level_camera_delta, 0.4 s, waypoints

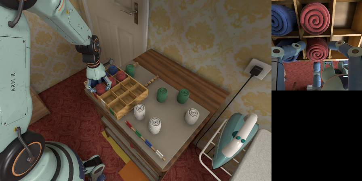R -193 585 517, 0 100 0, 21 0 -98, 56, tips 0 -36 146, 31 18 146, -31 18 146. Base. Camera 684, -1 77 64, 100 1 0

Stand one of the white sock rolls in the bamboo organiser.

R500485500499499500505t500497500i502501500m498501500 B500501501
